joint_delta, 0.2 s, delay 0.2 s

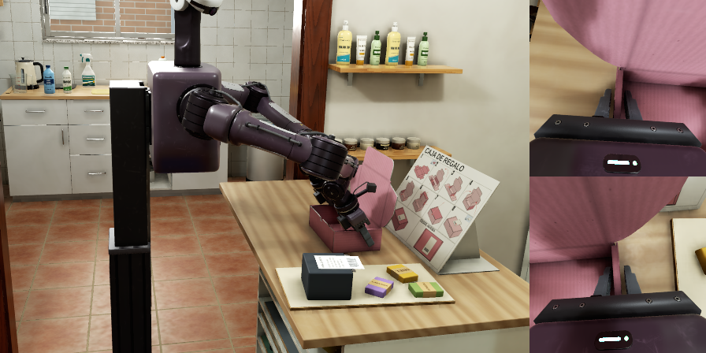R joints 74 32 -99 92 -51 -41 -42, 581 -103 911, 54 -1 -84, 0 -100 1, 22. L joints 79 35 -106 94 -47 -38 -40, 582 122 912, 55 0 -84, 0 -100 0, 22. Torso joints 817. Base. Camera -123 -1611 1583, 23 93 -29, 97 -23 4

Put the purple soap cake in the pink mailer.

R503503504506491501504500 L503504503506493501503500 B500500500
